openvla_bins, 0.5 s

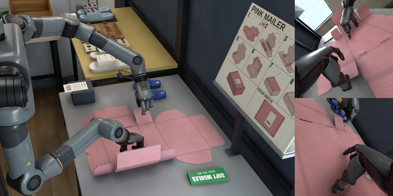R -59 233 1533, 10 86 51, 63 -45 64, 72, tips 17 -15 121, 29 103 124, 6 44 75, -13 40 67. L -24 58 1731, -1 85 53, -39 -49 78, 32, tips 18 -13 110, 27 -80 112, 6 -44 75, -13 -40 67. Base. Camera 1053, 1 -84 -55

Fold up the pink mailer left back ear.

128 128 128 128 128 128 153 128 127 128 128 128 128 128 128 128 128 128 128 129 148 139 102 134 118 86 128 130 129 128 128 128 128 128 128 128 128 128 128 128 128
